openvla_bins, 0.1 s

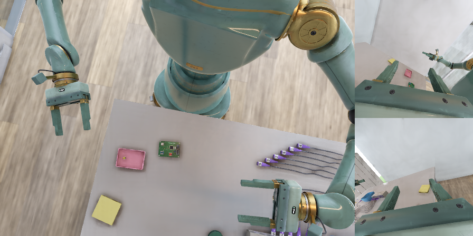R -291 30 727, 18 98 -9, -96 19 22, 78. L 162 201 629, -99 -6 11, 5 -99 -11, 78. Camera 943, 0 -18 -98

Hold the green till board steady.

140 131 135 136 125 130 114 121 122 142 123 137 128 162
